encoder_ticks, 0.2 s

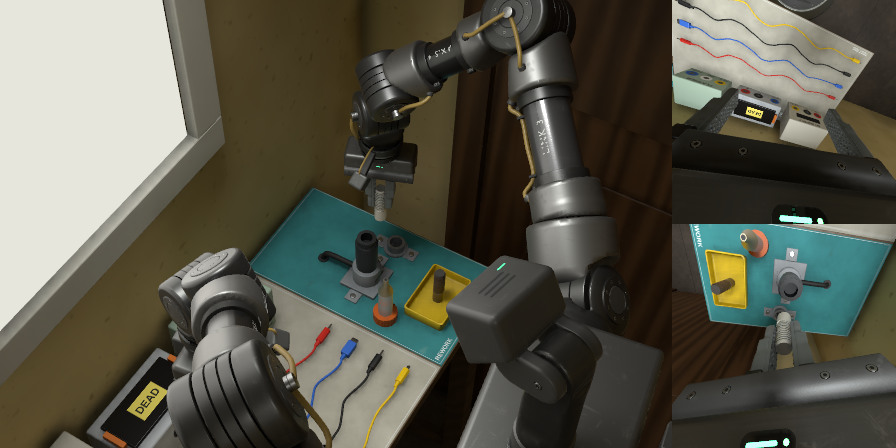R joints -38 130 8 106 -46 20 -152, 445 -521 184, 0 -1 -100, 98 22 0, 18. L joints 146 -8 -131 99 -30 48 -157, 456 -12 356, 0 0 -100, 0 100 0, 110. Torso joints 728. Camera -5 590 1591, 27 -57 -78, -91 -41 -2
1612,3530,2137,3256,1521,2270,323,18,3713,1955,552,3178,1706,2591,259,110,728

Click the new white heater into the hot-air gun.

1580,3557,2175,3281,1534,2255,381,0,3714,1954,553,3179,1706,2590,260,110,728
